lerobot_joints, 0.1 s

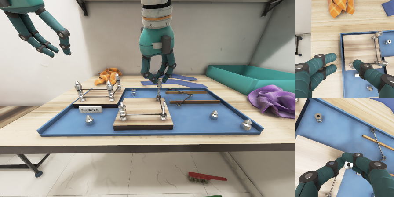R joints 99 40 -69 109 -118 97 -29, 509 -36 110, 39 -8 -92, 39 -89 24, 2, tips 0 -8 145, 12 3 144, -12 20 147. L joints 89 86 -54 123 -102 77 -35, 520 257 195, 45 -5 -89, -11 -99 0, 29, tips 0 23 145, 12 -23 147, -12 -22 146. Torso joints 421. Base. Head -1 28. Camera 193 -1 202, 89 -1 -46, -1 -100 0
{"right_j1.pos": 99.0, "right_j2.pos": 40.0, "right_j3.pos": -69.2, "right_j4.pos": 108.5, "right_j5.pos": -117.9, "right_j6.pos": 96.9, "right_j7.pos": -28.7, "right_grip.pos": 2, "right_thumb_x.pos": 0.0, "right_thumb_y.pos": -8.3, "right_thumb_z.pos": 145.1, "right_index_x.pos": 11.5, "right_index_y.pos": 2.9, "right_index_z.pos": 144.3, "right_middle_x.pos": -11.5, "right_middle_y.pos": 19.6, "right_middle_z.pos": 146.8, "left_j1.pos": 88.7, "left_j2.pos": 85.6, "left_j3.pos": -54.4, "left_j4.pos": 122.7, "left_j5.pos": -102.0, "left_j6.pos": 77.3, "left_j7.pos": -34.9, "left_grip.pos": 23, "left_thumb_x.pos": 0.0, "left_thumb_y.pos": 23.2, "left_thumb_z.pos": 145.4, "left_index_x.pos": 11.5, "left_index_y.pos": -22.8, "left_index_z.pos": 146.6, "left_middle_x.pos": -11.5, "left_middle_y.pos": -22.1, "left_middle_z.pos": 146.4, "t1.pos": 421.3, "forward.pos": 0.0, "left.pos": 0.0, "turn_left.pos": 0.0, "pan.pos": -0.7, "tilt.pos": 27.6}

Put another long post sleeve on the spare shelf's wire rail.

{"right_j1.pos": 98.7, "right_j2.pos": 40.0, "right_j3.pos": -69.4, "right_j4.pos": 108.6, "right_j5.pos": -118.3, "right_j6.pos": 96.6, "right_j7.pos": -28.6, "right_grip.pos": 0, "right_thumb_x.pos": 0.0, "right_thumb_y.pos": -0.7, "right_thumb_z.pos": 141.7, "right_index_x.pos": 11.5, "right_index_y.pos": 2.4, "right_index_z.pos": 144.0, "right_middle_x.pos": -11.5, "right_middle_y.pos": 9.0, "right_middle_z.pos": 143.1, "left_j1.pos": 88.7, "left_j2.pos": 85.6, "left_j3.pos": -54.4, "left_j4.pos": 122.7, "left_j5.pos": -102.0, "left_j6.pos": 77.3, "left_j7.pos": -34.9, "left_grip.pos": 23, "left_thumb_x.pos": 0.0, "left_thumb_y.pos": 23.0, "left_thumb_z.pos": 145.3, "left_index_x.pos": 11.5, "left_index_y.pos": -22.6, "left_index_z.pos": 146.5, "left_middle_x.pos": -11.5, "left_middle_y.pos": -22.4, "left_middle_z.pos": 147.0, "t1.pos": 421.4, "forward.pos": -0.1, "left.pos": 0.0, "turn_left.pos": 0.0, "pan.pos": -0.7, "tilt.pos": 27.4}
